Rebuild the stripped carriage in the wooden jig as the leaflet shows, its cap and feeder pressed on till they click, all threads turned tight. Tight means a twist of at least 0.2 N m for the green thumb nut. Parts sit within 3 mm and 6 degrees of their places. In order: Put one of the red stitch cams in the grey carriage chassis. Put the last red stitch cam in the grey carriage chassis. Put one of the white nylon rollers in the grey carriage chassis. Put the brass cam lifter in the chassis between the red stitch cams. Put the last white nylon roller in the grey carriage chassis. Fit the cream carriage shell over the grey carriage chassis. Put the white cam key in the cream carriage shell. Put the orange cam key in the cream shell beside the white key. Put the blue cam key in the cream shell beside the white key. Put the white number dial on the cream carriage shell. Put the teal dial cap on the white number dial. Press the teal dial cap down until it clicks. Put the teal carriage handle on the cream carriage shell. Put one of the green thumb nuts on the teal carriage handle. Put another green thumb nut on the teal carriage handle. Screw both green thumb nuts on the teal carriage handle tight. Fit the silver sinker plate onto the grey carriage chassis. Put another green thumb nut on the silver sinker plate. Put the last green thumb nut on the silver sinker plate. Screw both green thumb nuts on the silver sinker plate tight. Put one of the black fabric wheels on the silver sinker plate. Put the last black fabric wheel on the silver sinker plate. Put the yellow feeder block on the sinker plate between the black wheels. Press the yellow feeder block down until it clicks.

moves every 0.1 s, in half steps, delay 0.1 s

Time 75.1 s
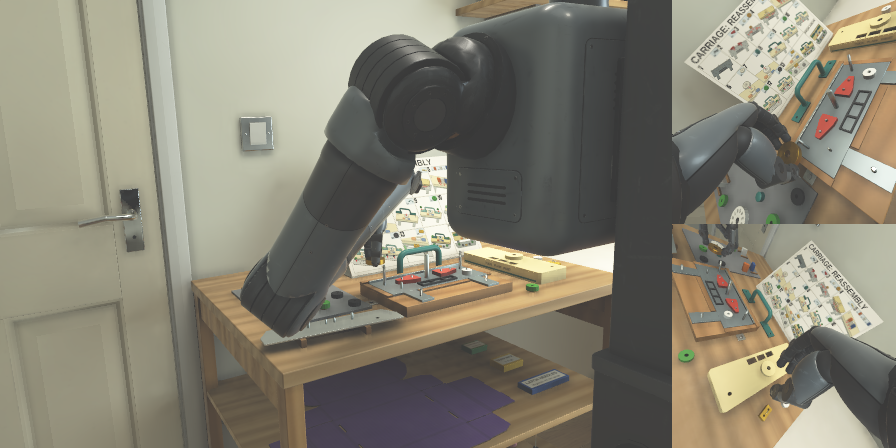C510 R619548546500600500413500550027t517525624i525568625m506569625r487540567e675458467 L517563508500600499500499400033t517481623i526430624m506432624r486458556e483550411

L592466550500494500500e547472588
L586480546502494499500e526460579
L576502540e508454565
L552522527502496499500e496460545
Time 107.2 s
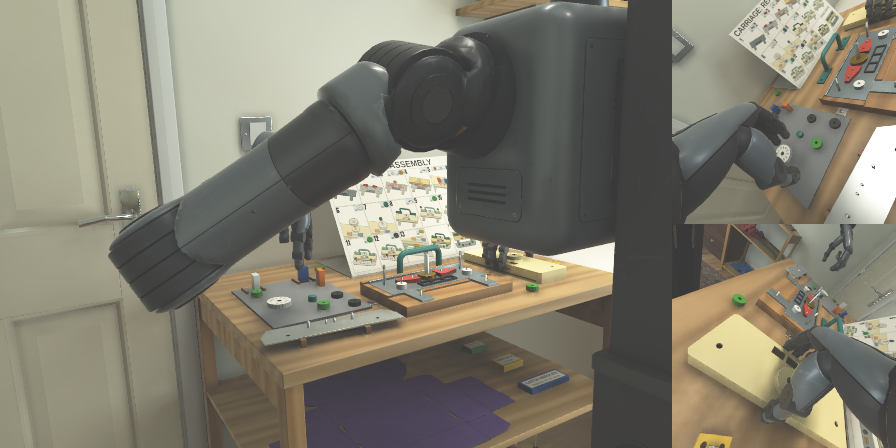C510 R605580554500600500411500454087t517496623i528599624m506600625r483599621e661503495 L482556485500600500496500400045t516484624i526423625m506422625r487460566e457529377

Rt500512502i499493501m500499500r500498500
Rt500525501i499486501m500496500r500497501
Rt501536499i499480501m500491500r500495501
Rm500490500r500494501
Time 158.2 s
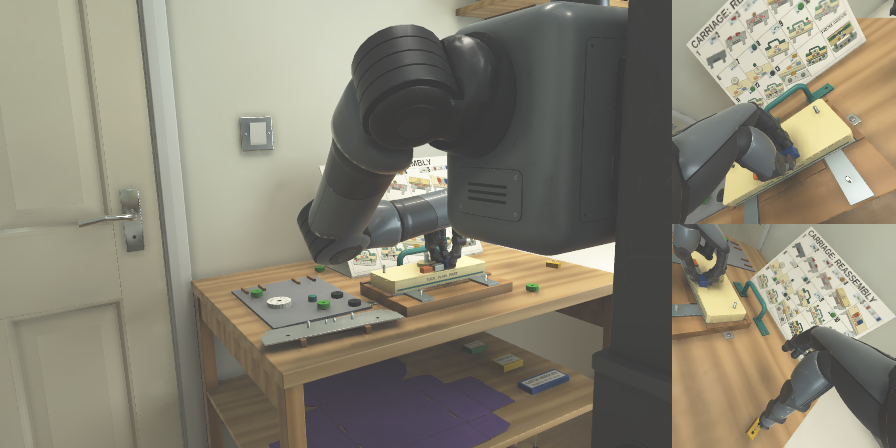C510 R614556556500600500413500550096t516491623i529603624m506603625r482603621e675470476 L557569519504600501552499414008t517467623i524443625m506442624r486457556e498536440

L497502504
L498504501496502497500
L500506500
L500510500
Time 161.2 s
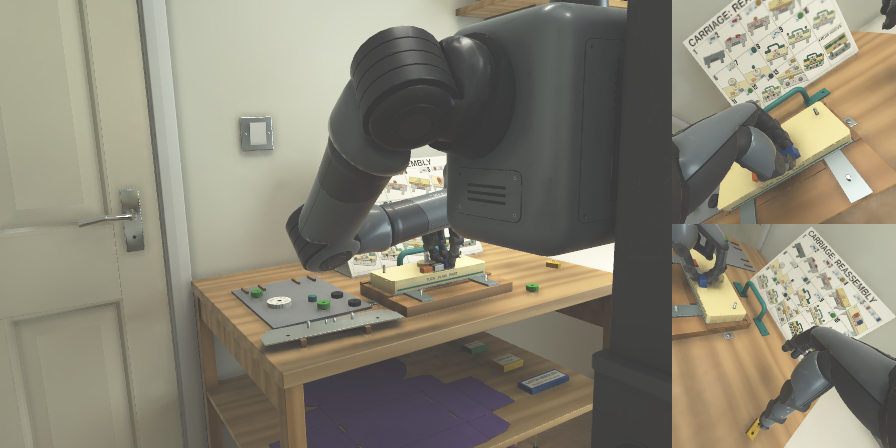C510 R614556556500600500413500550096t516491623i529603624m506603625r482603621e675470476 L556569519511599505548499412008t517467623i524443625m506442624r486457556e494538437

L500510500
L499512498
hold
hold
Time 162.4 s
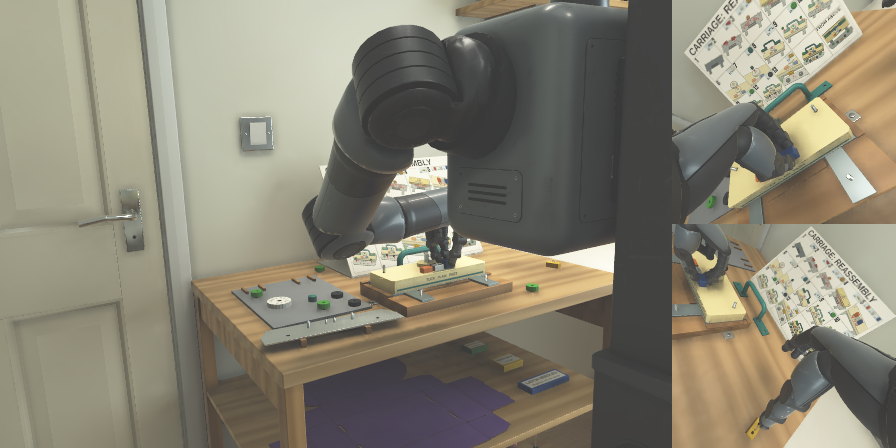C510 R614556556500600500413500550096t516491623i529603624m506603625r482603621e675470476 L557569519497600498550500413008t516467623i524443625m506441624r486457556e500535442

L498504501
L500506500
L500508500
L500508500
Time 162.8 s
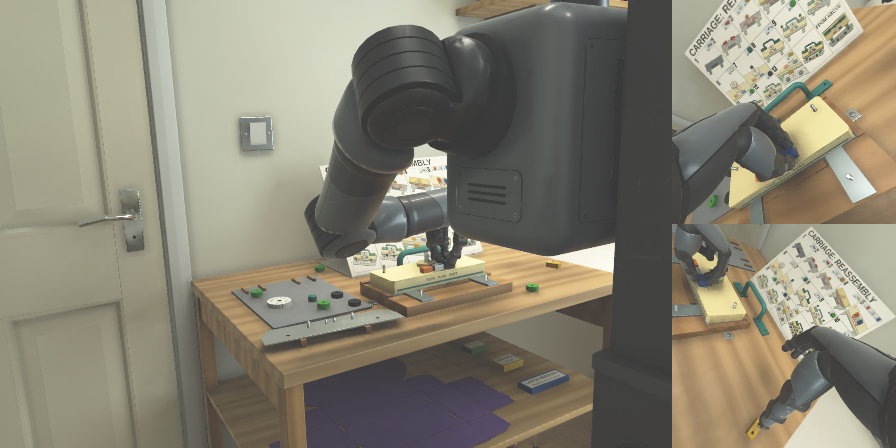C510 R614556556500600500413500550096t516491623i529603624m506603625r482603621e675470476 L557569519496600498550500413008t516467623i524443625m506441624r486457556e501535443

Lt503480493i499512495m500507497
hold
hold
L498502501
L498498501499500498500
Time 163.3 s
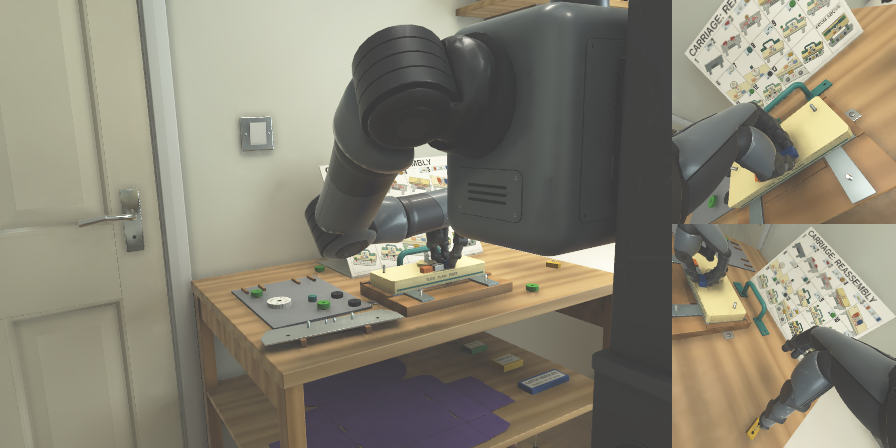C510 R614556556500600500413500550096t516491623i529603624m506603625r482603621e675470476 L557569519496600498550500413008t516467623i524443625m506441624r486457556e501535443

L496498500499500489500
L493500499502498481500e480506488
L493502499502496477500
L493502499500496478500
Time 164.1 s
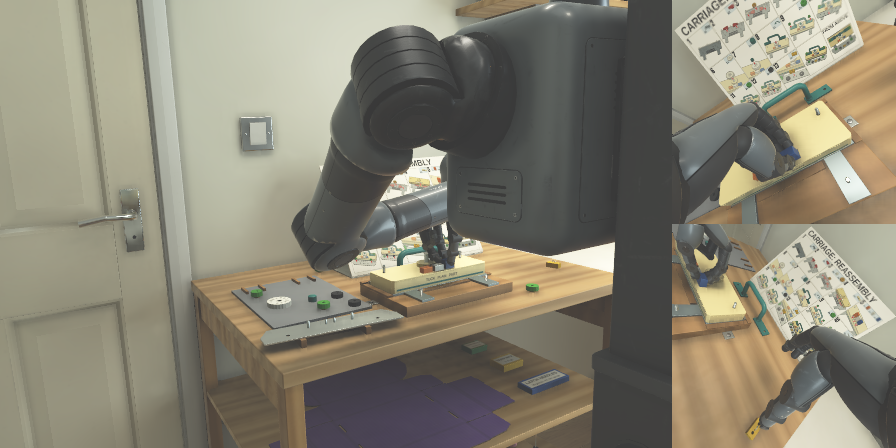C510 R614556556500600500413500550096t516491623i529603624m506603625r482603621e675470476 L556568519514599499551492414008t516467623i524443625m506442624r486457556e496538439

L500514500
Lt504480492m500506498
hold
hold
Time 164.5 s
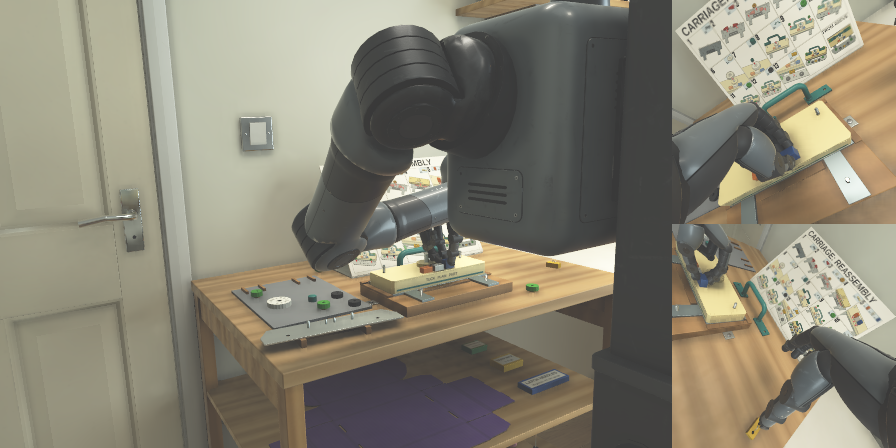C510 R614556556500600500413500550096t516491623i529603624m506603625r482603621e675470476 L556568519514599499551492414008t516467623i524443625m506442624r486457556e496538438

L500508500
L500504500
L501504497505500502500
L502504495514500506500
L504504494518502509500
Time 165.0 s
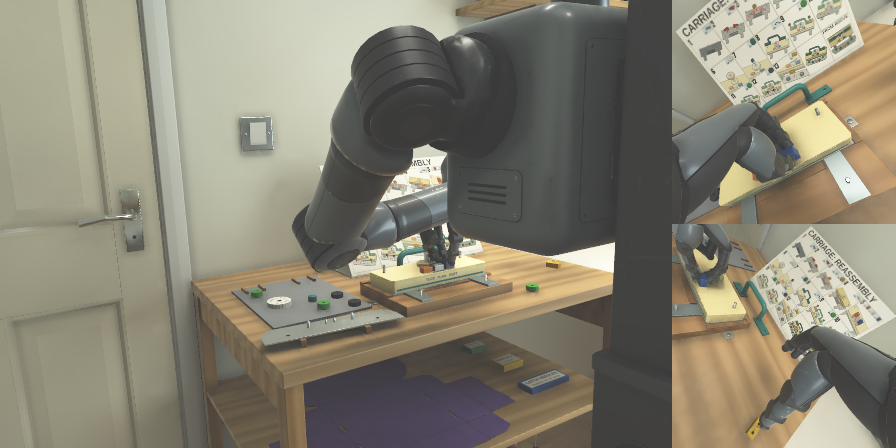C510 R614556556500600500413500550096t516491623i529603624m506603625r482603621e675470476 L556568519513599500551494414008t517467623i524443625m506442624r486457556e496538438

L504504494516502510500
L503504496510500506500
hold
L500504500
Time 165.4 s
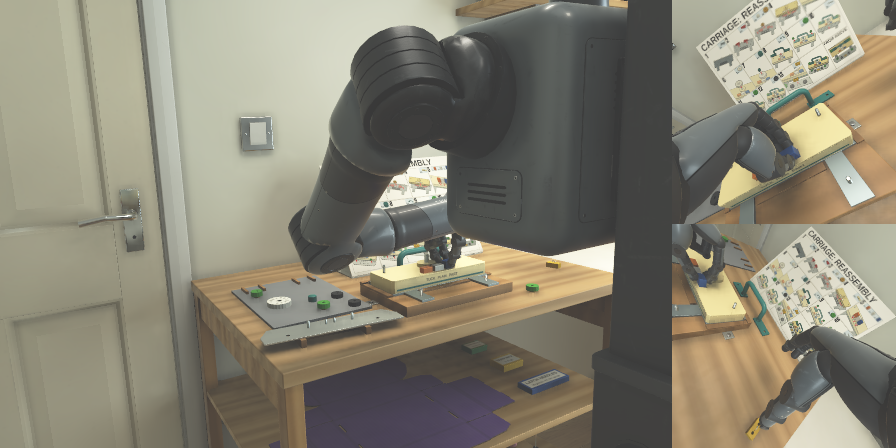C510 R614556556500600500413500550096t516491623i529603624m506603625r482603621e675470476 L557569518506599511551506414008t517467623i524443625m506441624r486457556e495539437

L500506500
L500508500
L500508500
L500508500
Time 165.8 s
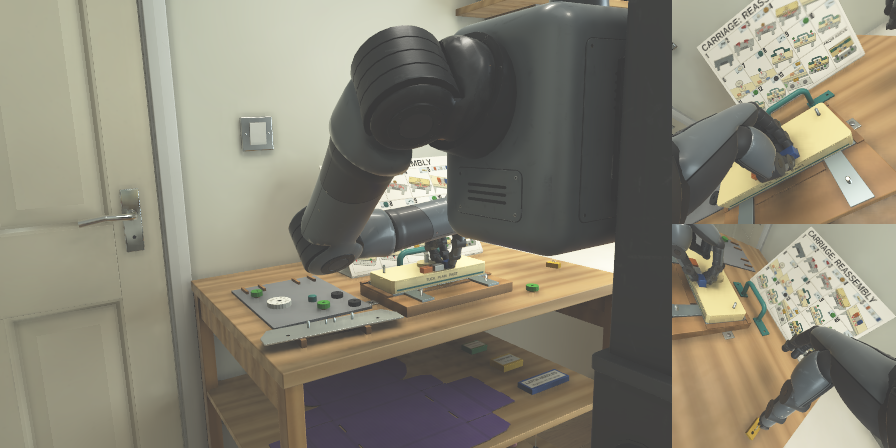C510 R614556556500600500413500550096t516491623i529603624m506603625r482603621e675470476 L557569518506599512551507414008t517467623i524443625m506442624r486457556e495539437

hold
hold
L500504500
L500500500497500499500
L500498504487502502500
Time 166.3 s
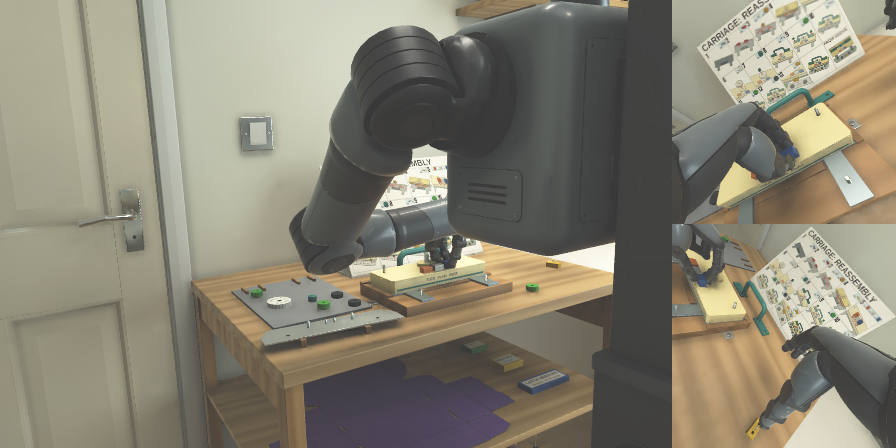C510 R614556556500600500413500550096t516491623i529603624m506603625r482603621e675470476 L557569518506599512551507414008t517467623i524443625m506442624r486457556e495539437

L500498509479502506500e517478529
L503502510473502509500e523472536
L502502508475502508500e518466536
L500502504484500504500e506468526
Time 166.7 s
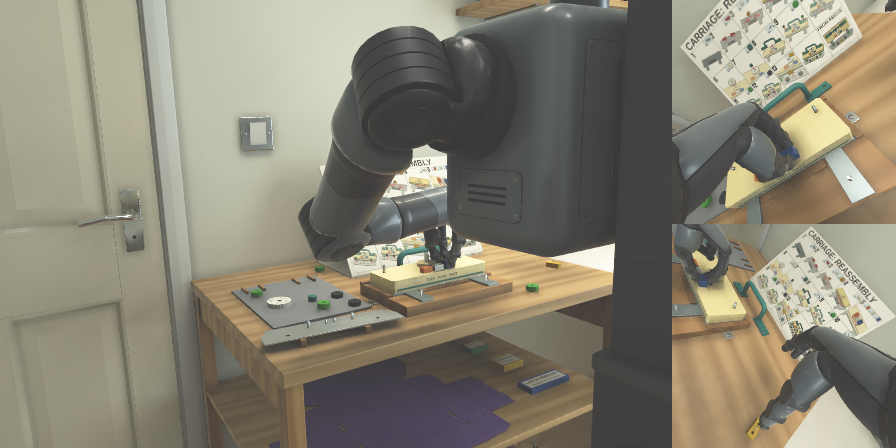C510 R614556556500600500413500550096t516491623i529603624m506603625r482603621e675470476 L557569519502600496550495413008t517467623i524443625m506442624r486457556e499535442

L499504503494500501500
L498506501
L499508498
L499510498
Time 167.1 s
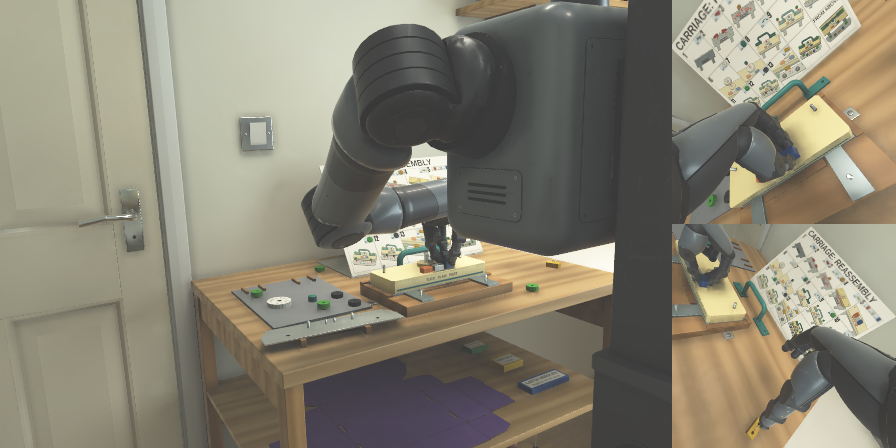C510 R614556556500600500413500550096t516491623i529603624m506603625r482603621e675470476 L557569519501600491549492413008t517467623i524443625m506442624r486457556e500532445

L498510501
L498510501
hold
hold
L497506499
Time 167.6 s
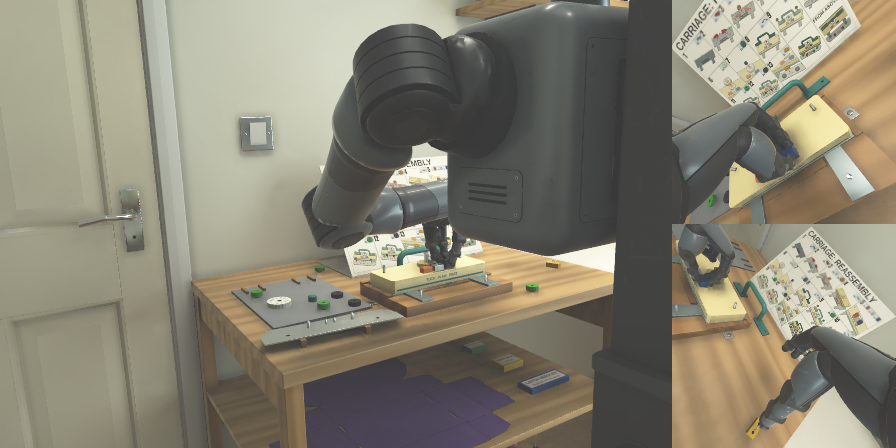C510 R614556556500600500413500550096t516491623i529603624m506603625r482603621e675470476 L557569519500600491549492413008t517467623i524443625m506442624r486457556e500532445

L497502499502500499500
L499500498508500503500e490494503
L500500496514502506500
L502502495516502510500t503481494i499513495
L504502494515502508500
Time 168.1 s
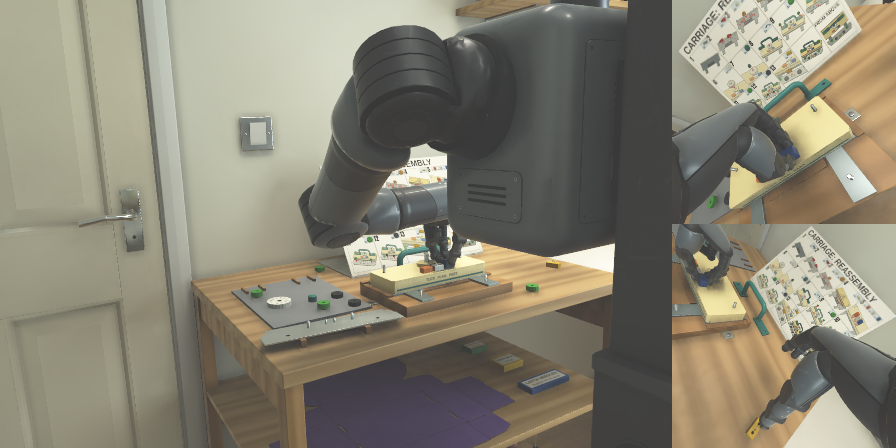C510 R614556556500600500413500550096t516491623i529603624m506603625r482603621e675470476 L557569519498600496549498413008t517467622i524443625m506442624r486457556e498531445

L503502496509502504500
L500504500504500503500
L500506500
L500506500
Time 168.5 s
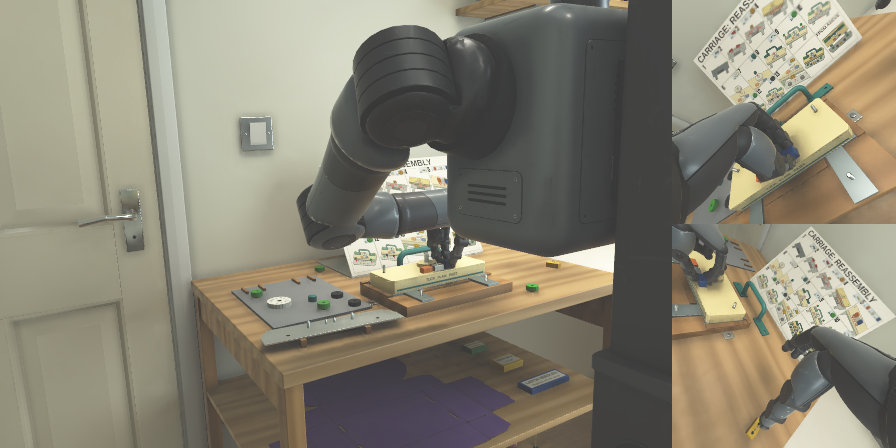C510 R614556556500600500413500550096t516491623i529603624m506603625r482603621e675470476 L557569519494600504548506412008t517467623i524443625m506442624r486457556e497532444

L500508500
hold
hold
L498504501
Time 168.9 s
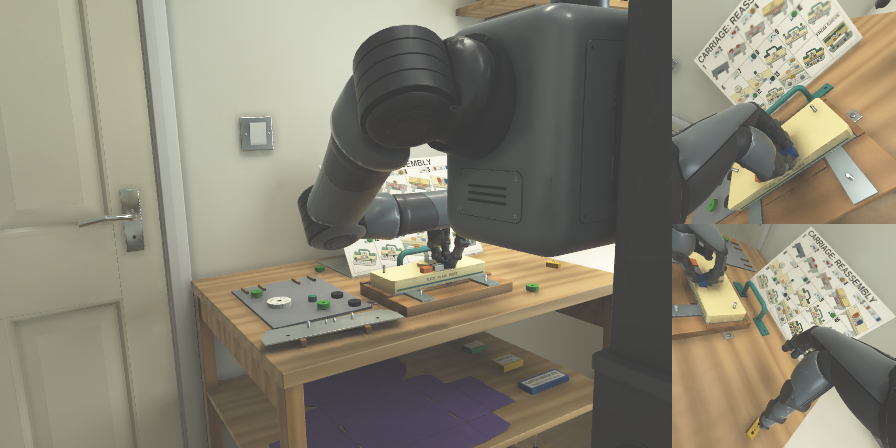C510 R614556556500600500413500550096t516491623i529603624m506603625r482603621e675470476 L558569519493600504548507413008t517467623i524443625m506441624r486457556e498532444

L498498501499500498500
L496498502493500490500
L494500505484498481500
L494502505480498479500
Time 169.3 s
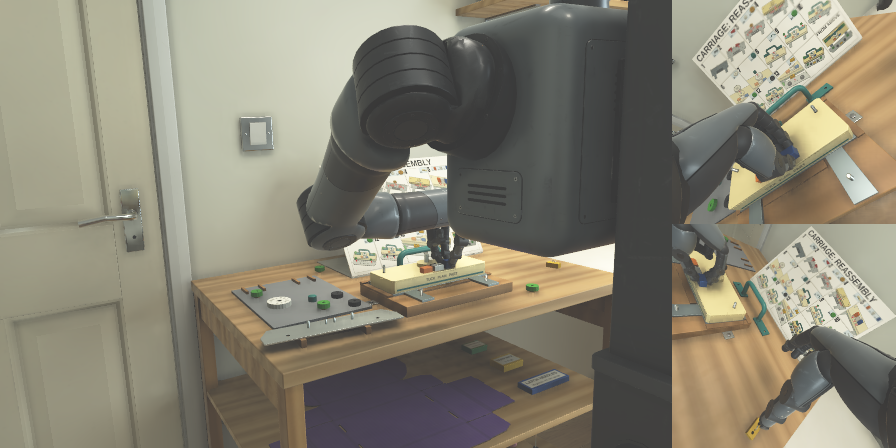C510 R614556556500600500413500550096t516491623i529603624m506603625r482603621e675470476 L557569519495600503548505413008t517467623i524443625m506441624r486457556e497532444

L494502505483498480500
L495506503489498488500
L498508501496500496500
L497510499
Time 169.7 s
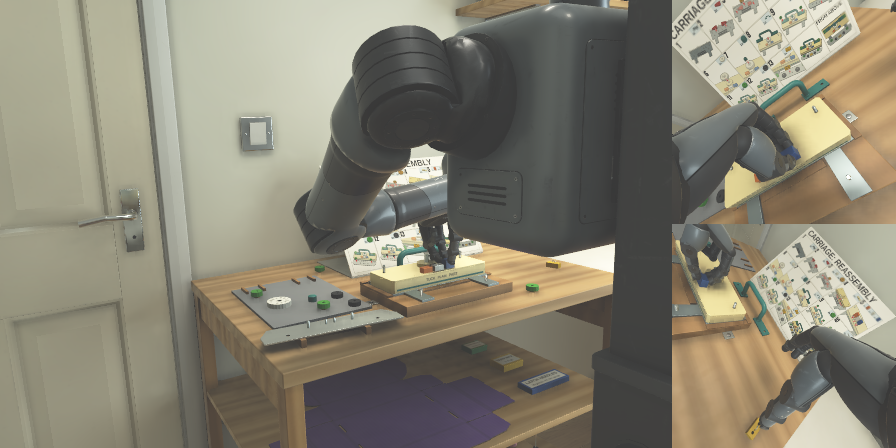C510 R614556556500600500413500550096t516491623i529603624m506603625r482603621e675470476 L557568520510599490549487414008t517468623i524443625m506442624r486457556e497533443

L497512499
L497514499
L499516498
hold
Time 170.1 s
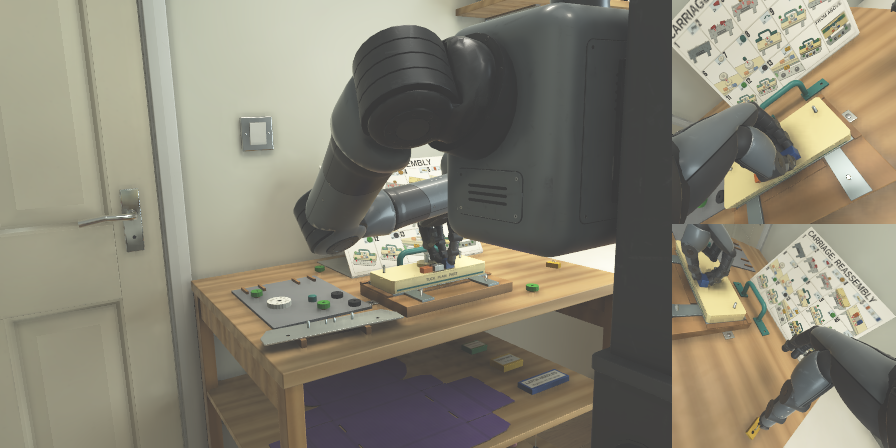C510 R614556556500600500413500550096t516491623i529603624m506603625r482603621e675470476 L557568520510599490548487414008t517468623i524443625m506443624r486457556e497533443

hold
L497510499t502480493m500504499
L497506499500500500500
L500504496510500506500
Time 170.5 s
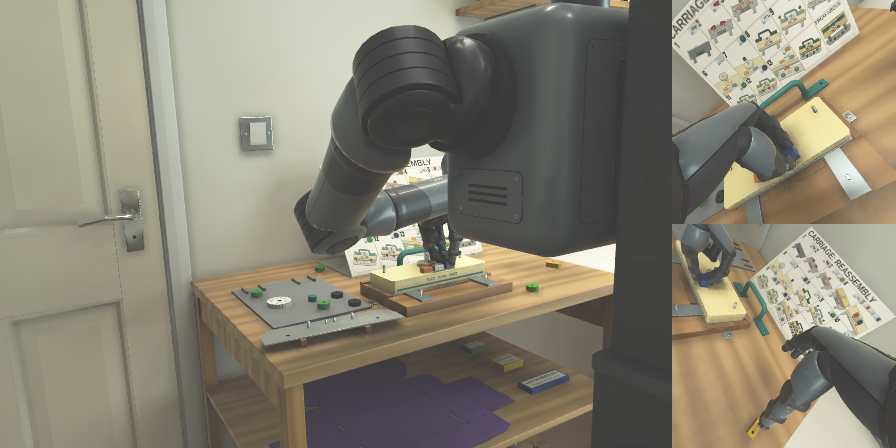C510 R614556556500600500413500550096t516491623i529603624m506603625r482603621e675470476 L557568520510599490548487414008t517468623i524443625m506443623r486457556e497533443

L503504492524502512500e487496496
L504504489530504516500
L504502489530504516500
L504504494519502511500
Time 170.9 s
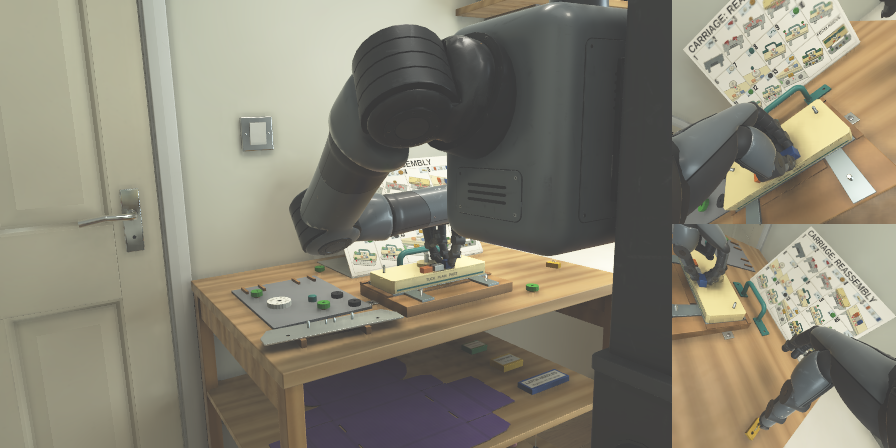C510 R614556556500600500413500550096t516491623i529603624m506603625r482603621e675470476 L557569519502600505548503412009t517468623i524443625m506442624r486457556e495533442

hold
L500506500
L500508500
L500508500
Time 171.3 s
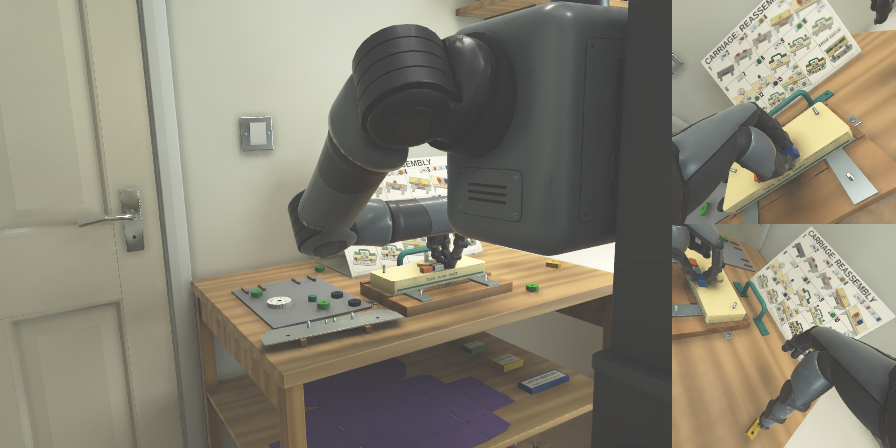C510 R614556556500600500413500550096t516491623i529603624m506603625r482603621e675470476 L557569518497599513547513413009t517467623i524443625m506442624r486457556e494533441

L500508500
hold
hold
L500502500
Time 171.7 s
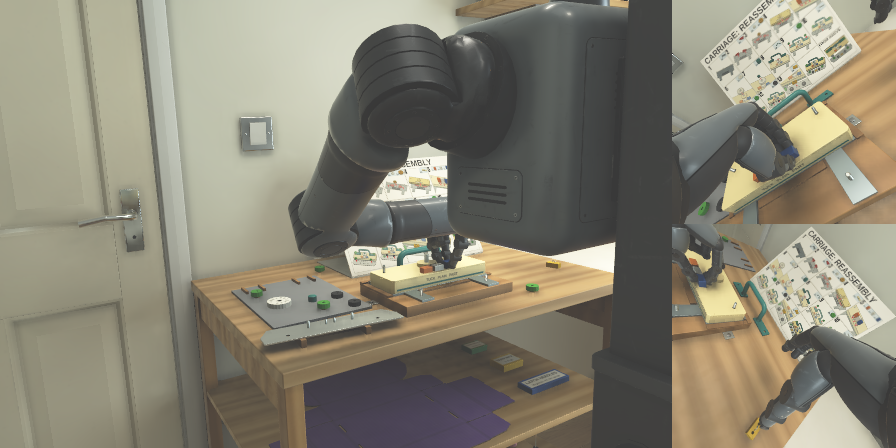C510 R614556556500600500413500550096t516491623i529603624m506603625r482603621e675470476 L557569518497599513547513413008t517467623i524443625m506442624r486457556e494534441

L498498501497500499500
L499500503489500496500
L500502504484498495500
L500504504487498497500
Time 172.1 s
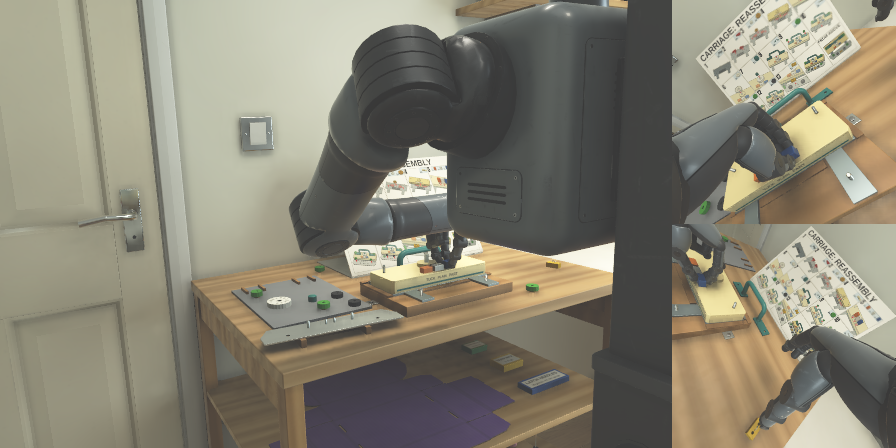C510 R614556556500600500413500550096t516491623i529603624m506603625r482603621e675470476 L557569518499600508547507412009t517467623i524443625m506442625r486457556e495534441

L501506502
L498508501
hold
L498510501
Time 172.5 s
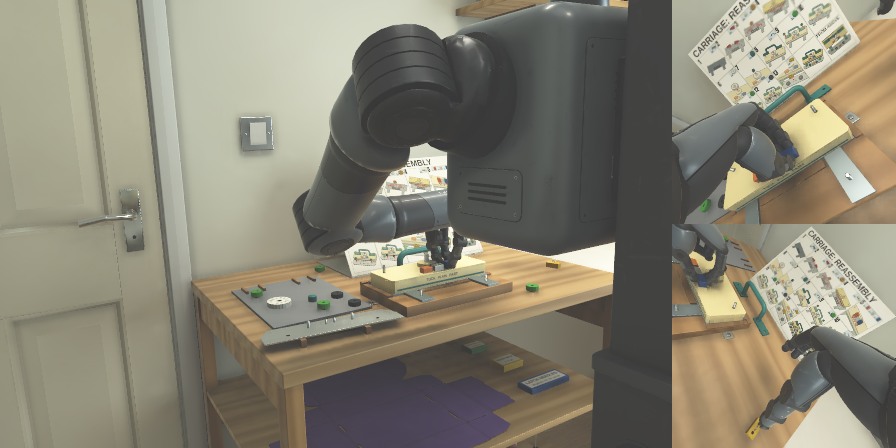C510 R614556556500600500413500550096t516491623i529603624m506603625r482603621e675470476 L557569519500600504548504412008t516467623i524443625m506442624r486457556e496533442

hold
L497510499
hold
L498510501
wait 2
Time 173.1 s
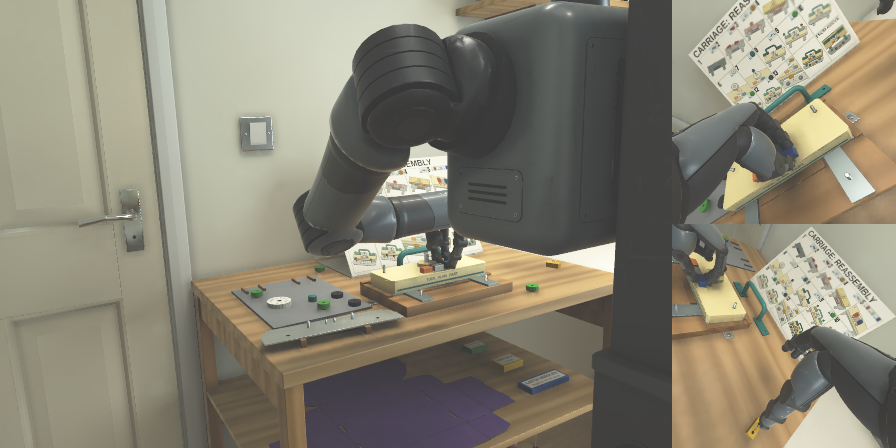C510 R614556556500600500413500550096t516491623i529603624m506603625r482603621e675470476 L557569519499600504548504412008t516468623i524443625m506442624r486457556e496533442

L498506501
L498502501
hold
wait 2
Lt501490497i500507498m500503499
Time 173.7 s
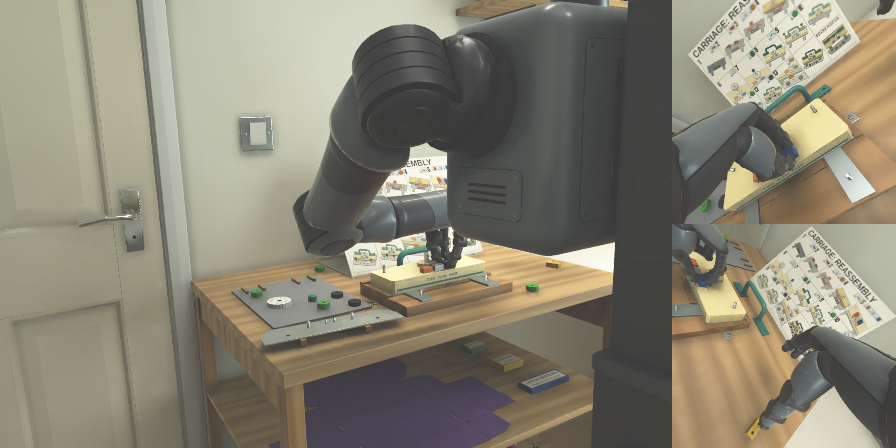C510 R614556556500600500413500550096t516491623i529603624m506603625r482603621e675470476 L557569519499600504548504412008t516467623i524443625m506442624r486457556e496533442

Lt500501500i500501500m500501500
Li500499500m500499500
Lt500501500i500498500m500498500
Lt500501500i500498500m500497500
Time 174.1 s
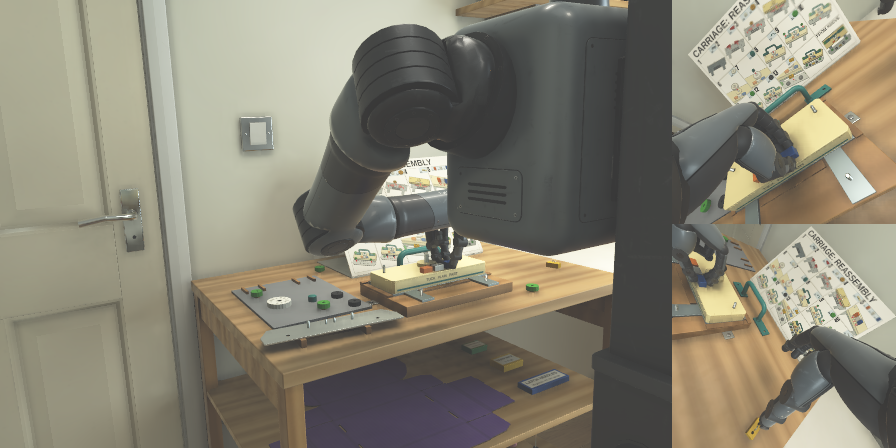C510 R614556556500600500413500550096t516491623i529603624m506603625r482603621e675470476 L557569519499600504548504412012t517470623i525442625m506442624r486457556e496533442

Lt500502500i500497500m500496501
Lt500504500i501494500m500492501r500501504
Lt500503500m500491501r500501505
Lt501500500m500491501r500501505
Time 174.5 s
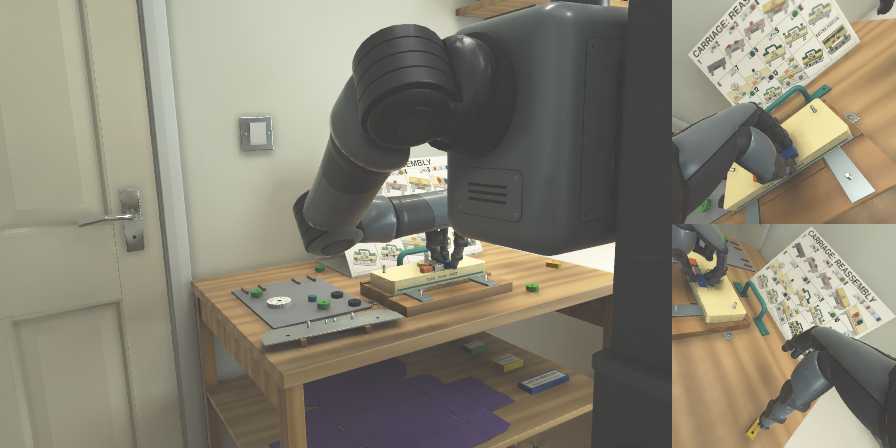C510 R614556556500600500413500550096t516491623i529603624m506603625r482603621e675470476 L557569519499600504548504412016t517472623i525438625m506440624r486458557e496533442

Lt500499500m500492501r500501505
Lm500492502r500501505
Lr500501504
Lm500492503
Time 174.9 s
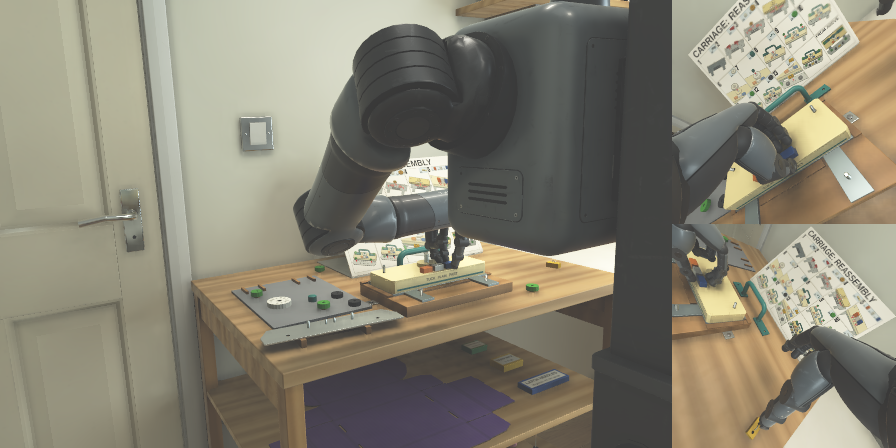C510 R614556556500600500413500550096t516491623i529603624m506603625r482603621e675470476 L558569519499600504548504412021t517473623i525435625m506436623r487459564e496533442

Lr500500501
Lm500492503
L496494502m500492503
L498478501
L499462503m500493502e496482513
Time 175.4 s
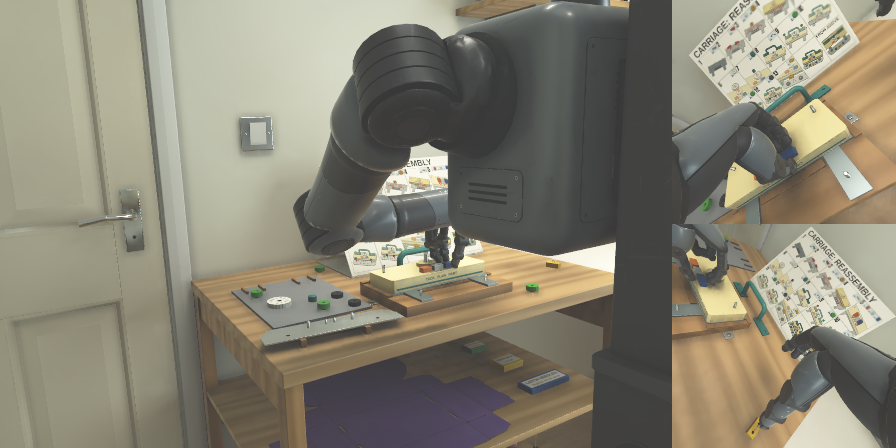C510 R614556556500600500413500550096t516491623i529603624m506603625r482603621e675470476 L558568518499600504548503412022t517472623i525435625m506433625r487460566e496533442

L503456501m500501500
L504466498m500506499
L504484498
hold
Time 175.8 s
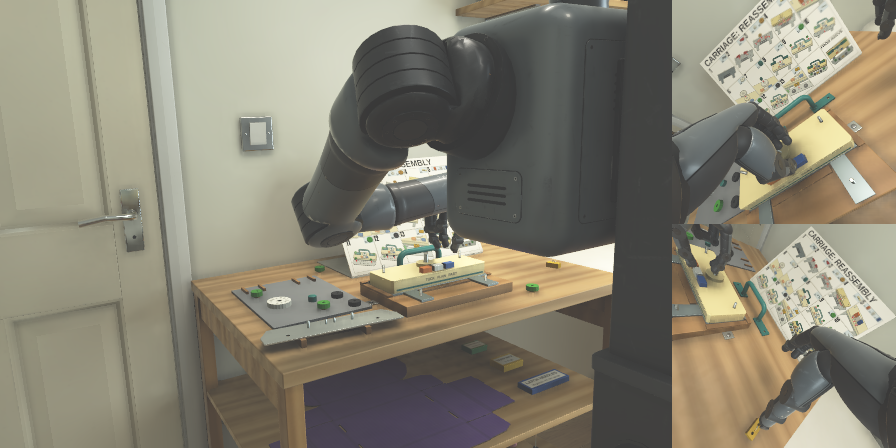C510 R614556556500600500413500550096t516491623i529603624m506603625r482603621e675470476 L558560519500600504548504412023t517472623i525435625m506432625r487460566e496531444

hold
hold
B495500500
B483500500
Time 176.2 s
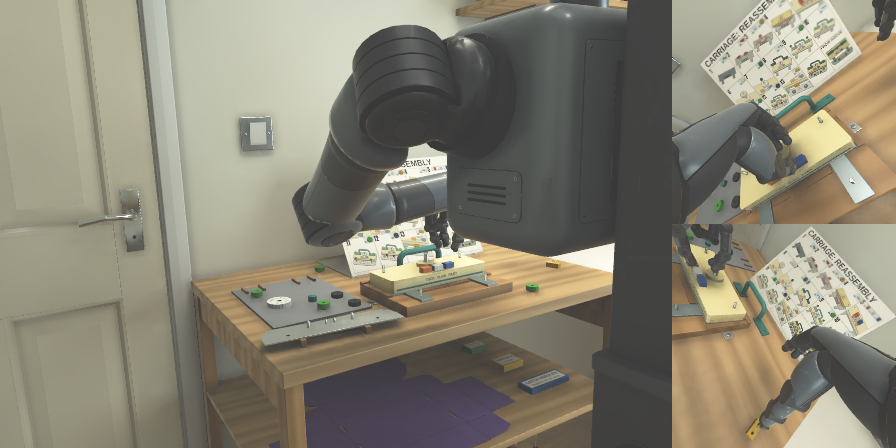C510 R614556556500600500413500550096t516491623i529603624m506603625r482603621e675470476 L558560519499600504548504412022t517472623i525435625m506434625r487460566e496530445

B468500500
B456500500
R505494488503500501500 B450500500
B452500500
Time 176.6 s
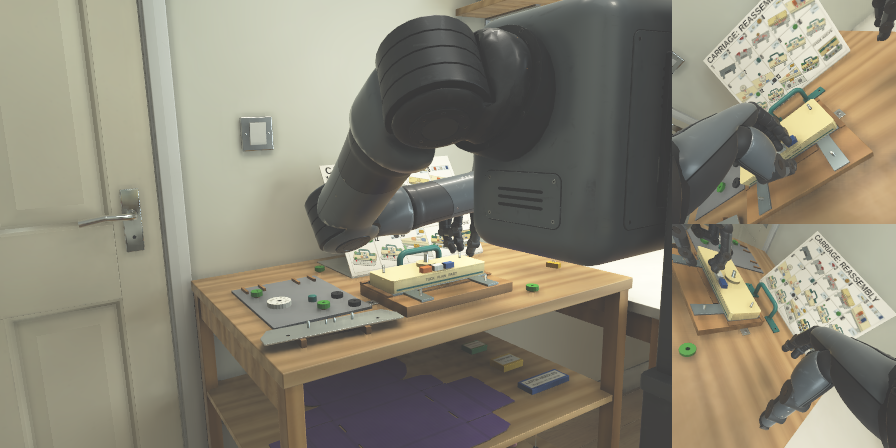C510 R621556543500600500413500550096t516491623i529603624m506603625r482603621e680470466 L565560506500600504548503412022t517472623i525435625m506434625r487460566e502530434

B461500500
B477500500
hold
R494508510
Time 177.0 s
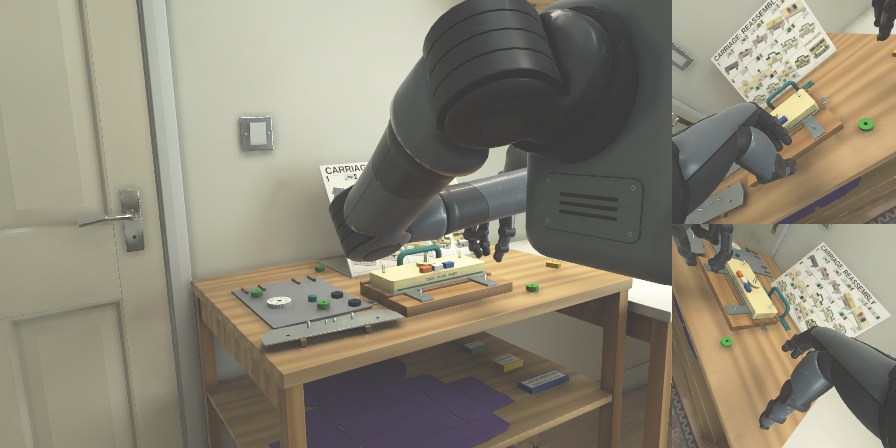C510 R628555529500600501413499550096t516491623i529603624m506603625r482603621e688470451 L572559492499600504548504412022t517472623i525435625m506434625r487460566e510530419

hold
hold
hold
hold
